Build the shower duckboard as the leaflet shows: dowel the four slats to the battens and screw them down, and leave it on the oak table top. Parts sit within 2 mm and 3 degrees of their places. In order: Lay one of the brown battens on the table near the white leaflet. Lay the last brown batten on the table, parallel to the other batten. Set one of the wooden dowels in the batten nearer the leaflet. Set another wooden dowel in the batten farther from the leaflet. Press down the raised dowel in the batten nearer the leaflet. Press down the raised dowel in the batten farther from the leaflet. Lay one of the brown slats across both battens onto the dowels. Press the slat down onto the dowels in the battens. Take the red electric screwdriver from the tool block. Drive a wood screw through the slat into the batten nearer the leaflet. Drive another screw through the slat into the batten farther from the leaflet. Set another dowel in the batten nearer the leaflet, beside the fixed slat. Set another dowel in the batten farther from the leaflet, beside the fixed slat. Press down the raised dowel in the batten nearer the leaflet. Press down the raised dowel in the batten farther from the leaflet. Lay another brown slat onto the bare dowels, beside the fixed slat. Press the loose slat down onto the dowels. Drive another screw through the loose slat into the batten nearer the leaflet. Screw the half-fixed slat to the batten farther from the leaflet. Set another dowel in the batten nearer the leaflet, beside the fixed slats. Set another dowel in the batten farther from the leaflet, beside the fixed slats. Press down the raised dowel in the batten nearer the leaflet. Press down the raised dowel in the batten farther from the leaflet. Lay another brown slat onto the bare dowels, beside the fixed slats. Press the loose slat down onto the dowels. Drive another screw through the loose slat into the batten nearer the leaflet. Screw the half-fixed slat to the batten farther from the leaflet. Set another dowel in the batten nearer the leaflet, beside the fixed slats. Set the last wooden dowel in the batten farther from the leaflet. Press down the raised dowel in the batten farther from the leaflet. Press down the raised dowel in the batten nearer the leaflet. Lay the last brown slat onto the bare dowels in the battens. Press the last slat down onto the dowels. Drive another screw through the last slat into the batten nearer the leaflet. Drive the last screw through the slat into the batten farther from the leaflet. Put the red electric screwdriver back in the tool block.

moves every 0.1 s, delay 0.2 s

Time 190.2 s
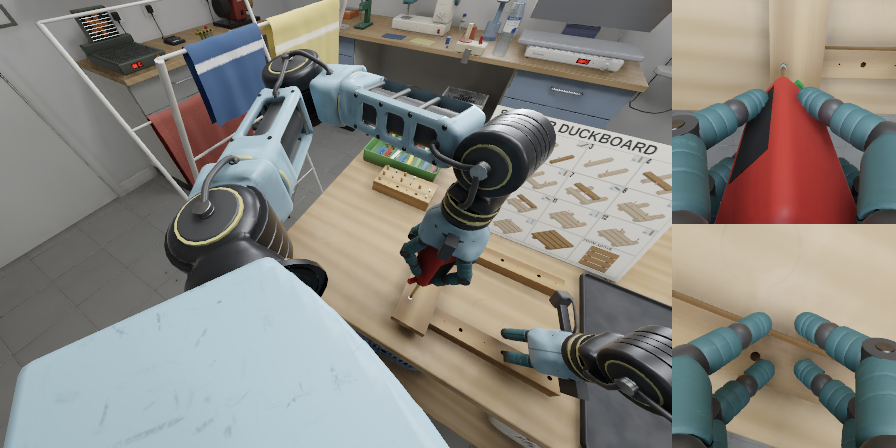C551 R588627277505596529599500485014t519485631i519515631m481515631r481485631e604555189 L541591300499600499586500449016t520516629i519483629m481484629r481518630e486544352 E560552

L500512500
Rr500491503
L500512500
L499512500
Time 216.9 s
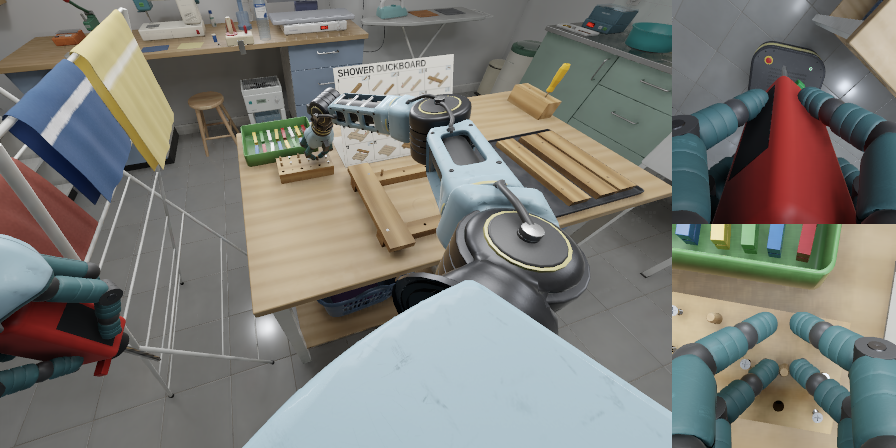C551 R483623424478588543589500545004t519490631i519510632m481511632r481489632e544557344 L439563266500600500554500584017t520516629i519483629m481484630r481518630e394528206 E454552

Rt500501499i500498499m500496498r500504498
Rt500503498i500494497m500491496r500509496
Rt500506497i500489494m500486494r500514494
Rt500509495i500485491m500482491r500518491
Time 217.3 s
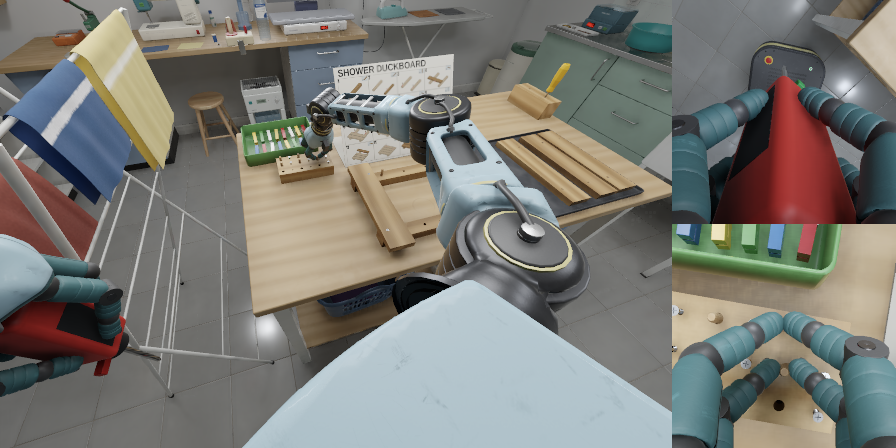C551 R483623424478588543589500545000t519493631i519506631m481510632r481490632e544557344 L439564266500600500554500584017t520516629i519483629m481484630r481518630e394528206 E454552

Rt500503498i500495497m500491496r500509496
Rt500501500i500498499m500494498r500506498
Ri500498499
Rt500501500
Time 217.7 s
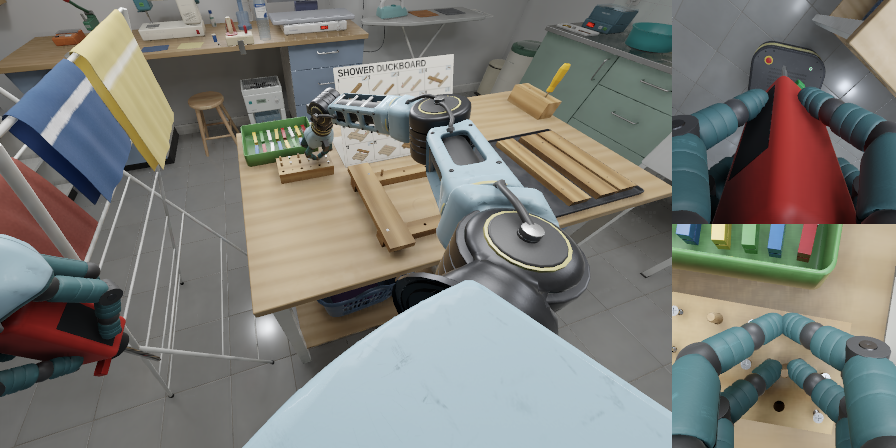C551 R483623424478588543589500545000t519493630i519505630m481510631r481491631e544557344 L439563265500600500554500584017t520516629i519483629m481484630r481518630e394528206 E454552

Rt500501499
hold
hold
hold
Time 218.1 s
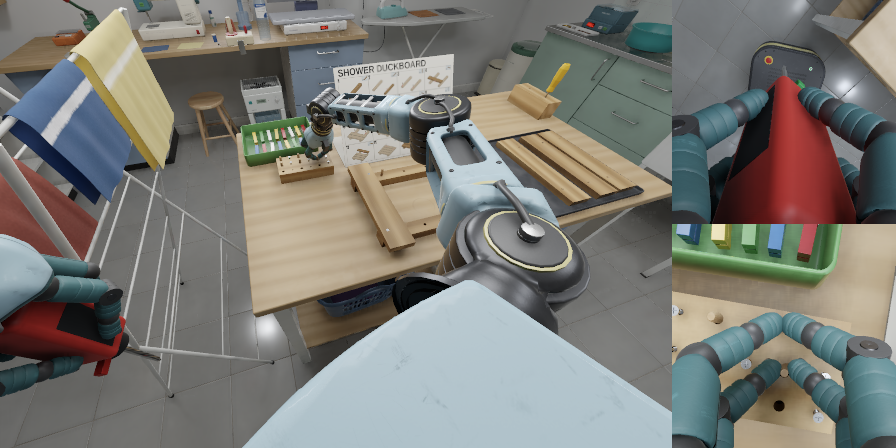C551 R483623424478588543589500545000t519492630i519506630m481510631r481491632e544557344 L439563266500600500554500584017t520516629i519483629m481484630r481518630e394528206 E454552

Rt500502500 Lt498469481i500544468m500545460
hold
hold
Rt500502499
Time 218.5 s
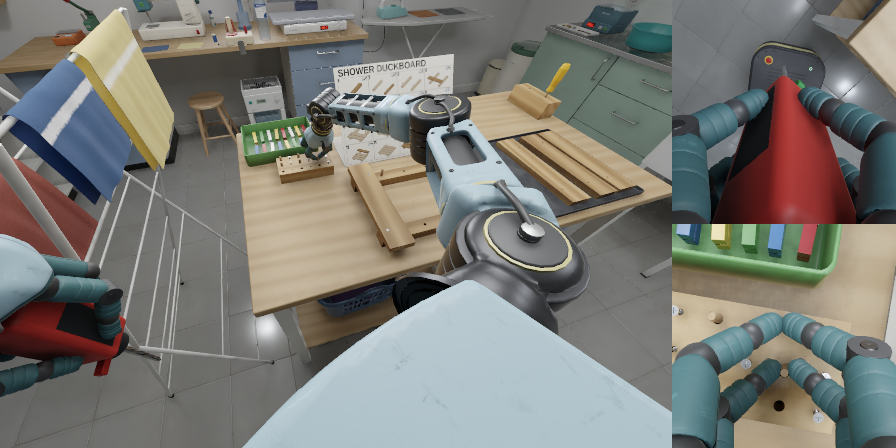C551 R483623424478588543589500545000t519492631i519506630m481510631r481491632e544557344 L439563266500600500554500584016t520516629i519483629m481484630r481518630e394528206 E454552

hold
hold
hold
hold
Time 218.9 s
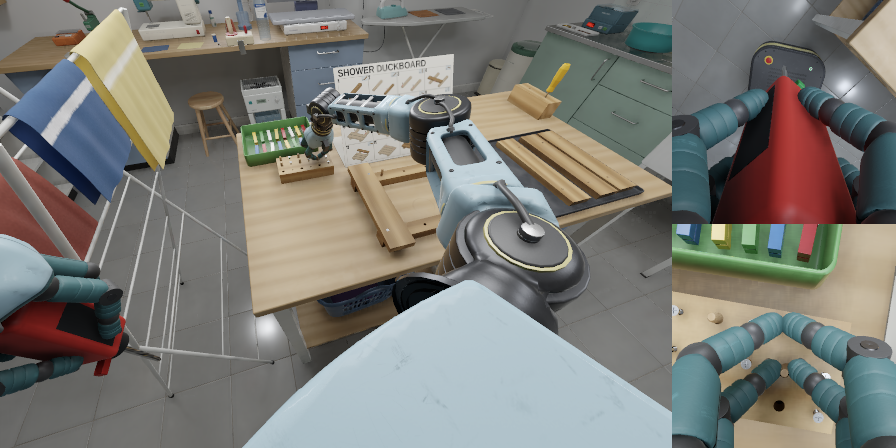C551 R483623424478588543589500545000t519493630i519506630m481510631r481491632e544557344 L439563266500600500554500584016t520516629i519483629m481484629r481518630e394528206 E454552

hold
hold
hold
hold
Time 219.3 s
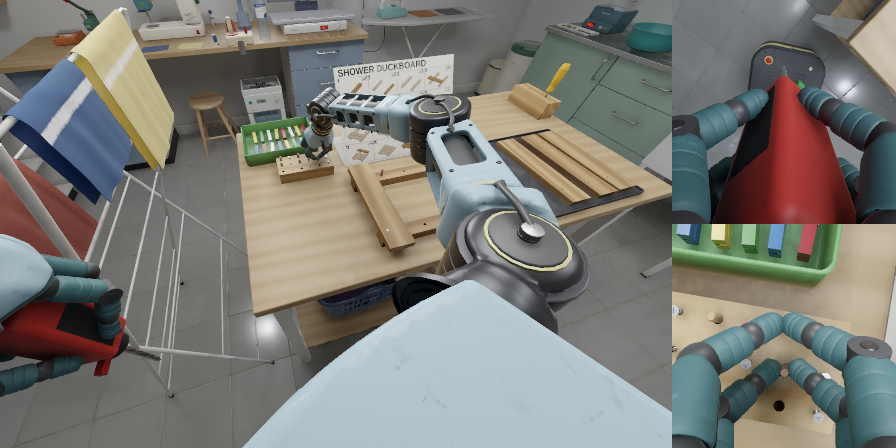C551 R483623424478588543589500545000t519493630i519506630m481510632r481490632e544557344 L439563266500600500554500584016t520516629i519483629m481484629r481518630e394528206 E454552

R501494499
R501489499
R500483499
R501479497
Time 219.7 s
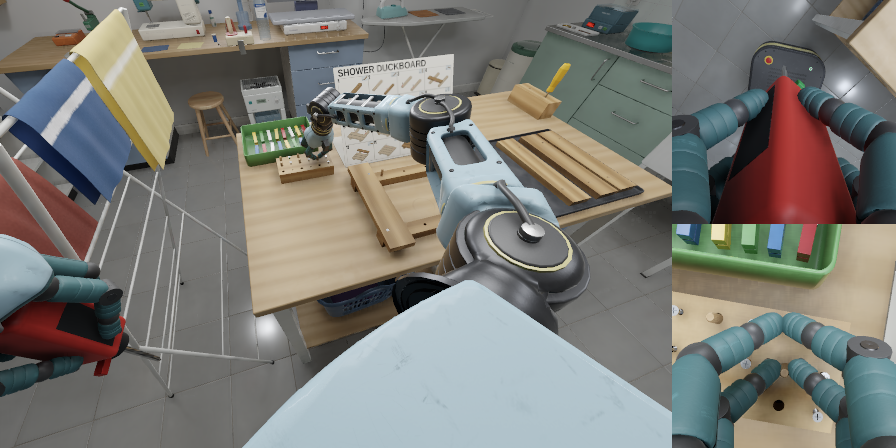C551 R483622424479588543589500545000t519493630i519506630m481510632r481490632e545556344 L439564265500600500554500584016t520516629i519483629m481484629r481518630e394528206 E454552

R504472494
R510467489
R524474477500499500500
R539484464500498500500
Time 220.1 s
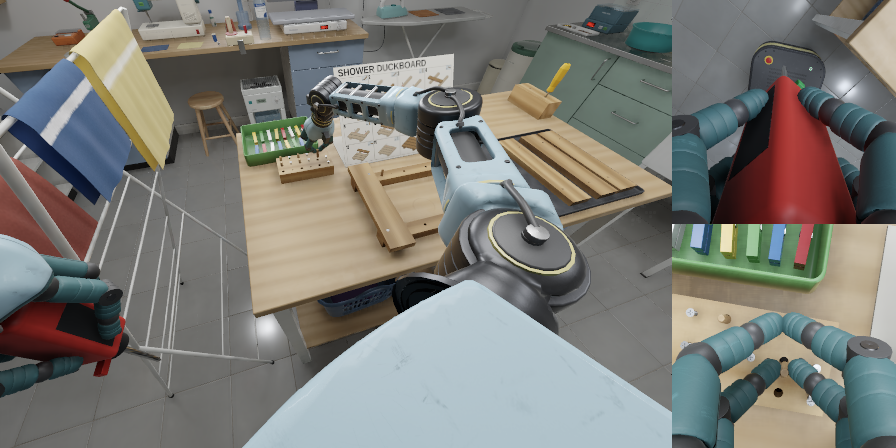C551 R484613423478588543589500545000t519493630i519506630m481510632r481490632e549553344 L439563265500600500554500584016t520516629i519483629m481484629r481518630e394528206 E454552

R550494453500498500500
R555498448500497500500
R556500447
R556500447499497499500
